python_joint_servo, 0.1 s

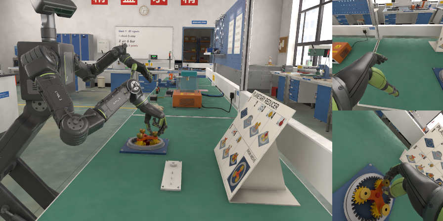R joints 31 34 -35 116 24 -90 43, 487 -178 66, 0 1 -100, 100 0 0, 18, tips 15 30 124, 23 63 125, 6 63 125, -9 41 57, -22 41 51. L joints 22 69 0 127 74 -73 62, 437 273 254, 12 -53 -84, -98 -22 -1, 96, tips 15 12 123, 21 -106 124, 4 -106 125, -13 -107 122, -28 -104 102. Torso joints 404. Base. Camera 399 -1332 399, 11 97 -20, 99 -11 2
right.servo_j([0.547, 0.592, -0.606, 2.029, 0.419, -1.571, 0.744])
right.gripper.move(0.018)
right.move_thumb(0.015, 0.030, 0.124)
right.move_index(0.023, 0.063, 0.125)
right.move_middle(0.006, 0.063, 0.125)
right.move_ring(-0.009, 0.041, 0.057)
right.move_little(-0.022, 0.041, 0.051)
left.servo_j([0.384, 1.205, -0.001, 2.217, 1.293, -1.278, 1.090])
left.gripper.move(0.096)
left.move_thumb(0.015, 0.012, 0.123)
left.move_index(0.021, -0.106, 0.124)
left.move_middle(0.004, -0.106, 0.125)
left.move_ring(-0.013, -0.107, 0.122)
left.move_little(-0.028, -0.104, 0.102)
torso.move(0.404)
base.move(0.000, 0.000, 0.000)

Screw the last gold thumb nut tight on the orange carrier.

right.servo_j([0.560, 0.511, -0.629, 2.020, 0.254, -1.728, 0.932])
right.gripper.move(0.020)
right.move_thumb(0.014, 0.028, 0.124)
right.move_index(0.024, 0.065, 0.125)
right.move_middle(0.006, 0.065, 0.125)
right.move_ring(-0.010, 0.041, 0.057)
right.move_little(-0.021, 0.041, 0.052)
left.servo_j([0.386, 1.204, -0.003, 2.216, 1.292, -1.278, 1.090])
